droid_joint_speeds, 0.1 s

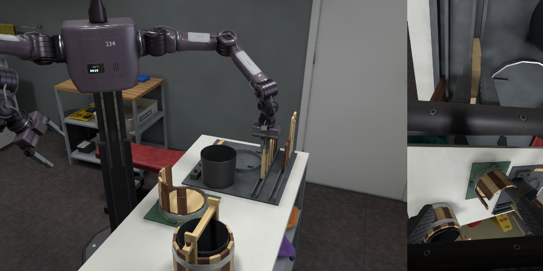R joints 117 41 -128 81 -57 55 73, 538 -184 1215, -19 53 -82, -86 32 40, 110. L joints 86 83 -119 70 -58 10 -138, 360 624 983, 0 0 -100, -61 -79 0, 9. Torso joints 922. Base. Camera 1660 -6 1778, -86 24 -45, 27 96 -1

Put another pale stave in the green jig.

[-0.01, -0.01, -0.01, -0.02, 0.00, 0.01, -0.01, 0.00, 0.19, 0.11, 0.29, 0.51, -0.41, -0.33, 1.12, 1.00, 0.000, 0.000, 0.000, 0.00]
